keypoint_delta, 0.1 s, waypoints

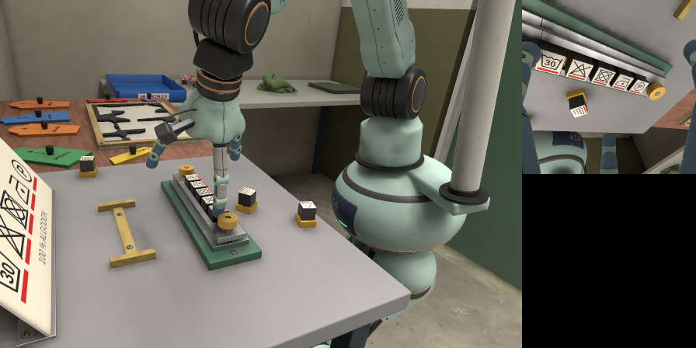R -74 234 530, -15 95 28, -42 -31 85, 142, tips 0 -77 148, 71 41 146, -71 41 146. Base. Camera 323, 3 39 92, 100 -8 0

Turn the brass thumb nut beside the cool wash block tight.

R522499505509496489501511490t500496498i499500500m501500500 B500501500
